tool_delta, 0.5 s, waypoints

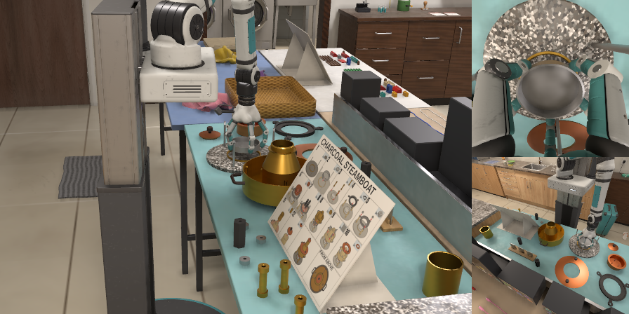R 48 788 1971, 0 100 -1, 82 1 57, 103, tips 0 -61 147, 58 -19 146, 35 47 146, -34 47 146, -57 -18 146. Base. Camera 847, 1 39 92, 100 -2 0

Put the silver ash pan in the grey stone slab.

R496493529503499500485t500511499i480508498m488484497r513485497l520507497 B500500500
